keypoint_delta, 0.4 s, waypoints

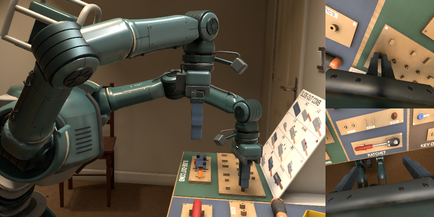R 74 181 802, 0 100 0, -8 0 -100, 110. L 238 398 1052, 0 100 1, -14 -1 99, 10. Base. Camera 432, 0 18 98, 100 -2 0

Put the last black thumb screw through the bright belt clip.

L499480505500500490500500509 B500500500
